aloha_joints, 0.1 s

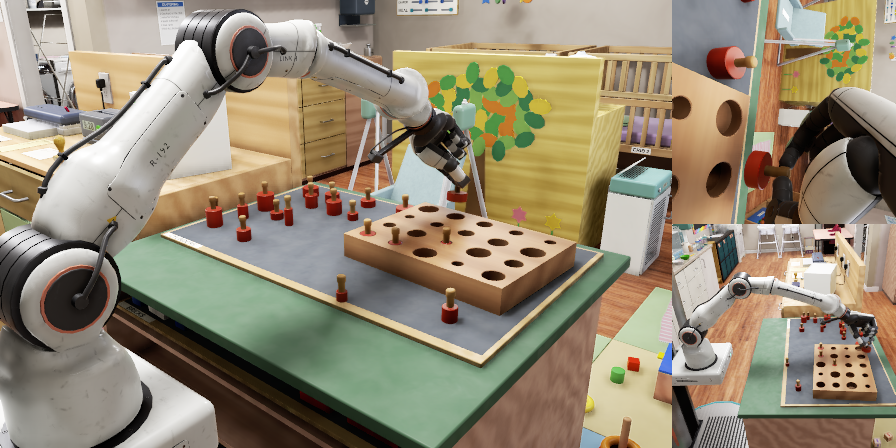R joints 0 44 67 -7 22 -65, 927 -34 120, 43 -53 -73, 72 69 -8, 1, tips 24 49 154, 26 80 157, 9 63 89, -15 60 80, -31 60 72. Torso joints 446. Base. Camera -171 -627 494, 70 62 -35, 65 -76 -3
[0.001, 0.763, 1.163, -0.125, 0.383, -1.129, 0.01, 0.024, 0.049, 0.154, 0.026, 0.080, 0.157, 0.009, 0.063, 0.089, -0.015, 0.060, 0.080, -0.031, 0.060, 0.072, 0.446, 0.000, 0.000, 0.000]

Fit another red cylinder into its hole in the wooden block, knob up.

[-0.047, 0.744, 1.209, -0.472, 0.353, -0.709, 0.00, 0.025, 0.055, 0.151, 0.027, 0.073, 0.154, 0.009, 0.063, 0.089, -0.015, 0.061, 0.080, -0.030, 0.059, 0.073, 0.446, 0.000, 0.000, 0.000]
